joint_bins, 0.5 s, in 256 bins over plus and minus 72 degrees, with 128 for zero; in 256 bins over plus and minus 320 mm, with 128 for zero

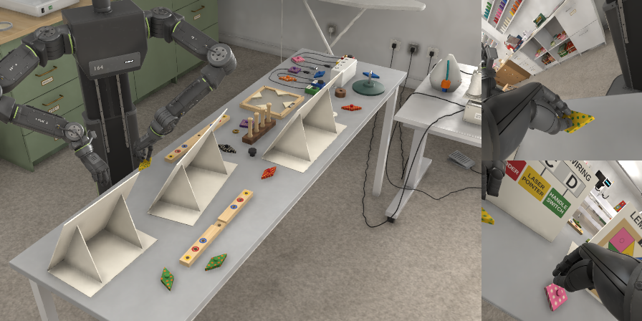R joints 72 59 -117 121 15 -41 73, 414 -174 100, 0 0 -100, 88 47 0, 0, tips 12 34 104, 20 43 105, 5 45 105, -8 33 53, -18 33 48. L joints 78 29 -123 108 96 -27 -47, 325 10 87, 0 0 -100, 38 92 0, 6, tips 13 -28 105, 20 -45 106, 5 -50 106, -8 -35 51, -18 -34 46. Torso joints 842. Base. Camera 2018 -458 1249, -73 38 -56, 46 89 -1

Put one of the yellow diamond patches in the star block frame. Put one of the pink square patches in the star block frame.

130 127 125 109 137 148 116 84 128 124 128 128 132 128 128 131 128 128 128 129 128 128 129 128 128 128 128 128 128 128 0 127 128 128 128 128 128 128 128 128 128 128 128 128 128 128 128 128 128 128
